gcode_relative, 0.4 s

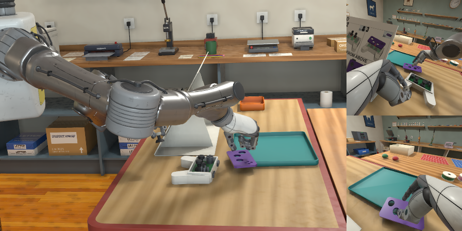R 675 -208 60, 9 49 -87, 98 -21 -2, 14, tips 15 30 134, 16 72 136, 7 47 80, -11 43 71. L 444 -136 112, 20 -66 -72, -96 -30 0, 6, tips 16 -35 134, 17 -64 135, 7 -49 68, -12 -46 60. Base. Camera 172 -1546 553, 21 94 -26, 97 -24 -6

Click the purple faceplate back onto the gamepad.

T1 G91 G1 X-0.1 Y-0.7 Z-2.7 A0.2 B-0.4 C0.0 S28.0
T1 M100 (thumb) -1.1 -10.6 -0.7
T1 M100 (index) 0.3 11.1 0.1
T2 G91 G1 X0.0 Y0.0 Z0.0 A0.0 B0.0 C0.0 S0.0
